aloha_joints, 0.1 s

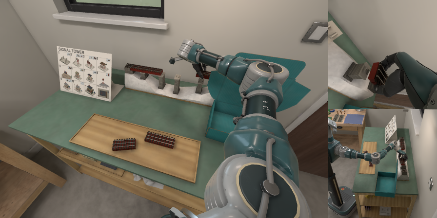R joints 89 76 -91 73 39 -88 51, 467 -680 203, -40 -32 -86, 49 -87 10, 45, tips 15 15 124, 24 73 125, 6 78 126, -10 42 56, -22 42 51. Torso joints 726. Base. Head -42 46. Camera 113 -61 609, 52 -46 -72, -67 -74 0
[1.551, 1.325, -1.595, 1.274, 0.677, -1.531, 0.894, 0.47, 0.015, 0.015, 0.124, 0.024, 0.073, 0.125, 0.006, 0.078, 0.126, -0.010, 0.042, 0.056, -0.022, 0.042, 0.051, 0.726, 0.000, 0.000, 0.000, -0.733, 0.801]

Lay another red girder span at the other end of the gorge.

[1.553, 1.333, -1.590, 1.259, 0.676, -1.518, 0.873, 0.32, 0.016, 0.035, 0.121, 0.023, 0.062, 0.123, 0.006, 0.067, 0.123, -0.010, 0.042, 0.056, -0.021, 0.042, 0.051, 0.726, 0.000, 0.000, 0.000, -0.733, 0.801]
